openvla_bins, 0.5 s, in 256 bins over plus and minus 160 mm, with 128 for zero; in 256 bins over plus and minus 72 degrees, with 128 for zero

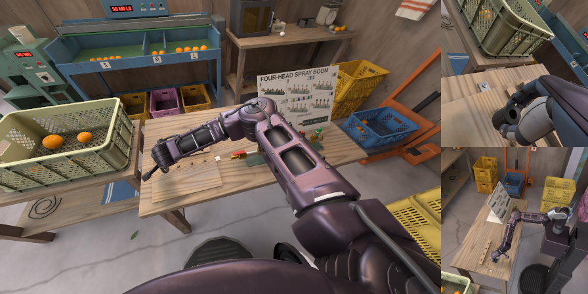R -226 78 587, 0 61 79, -68 -58 45, 23, tips 12 21 104, 20 57 105, 5 57 105, -8 34 52, -18 33 47. Base. Head -9 52. Camera 569, 0 -61 -79

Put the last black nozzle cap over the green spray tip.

213 94 118 128 128 128 24 129 134 126 127 126 127 128 125 127 128 128 126 128 128 126 128 128 128 128 128
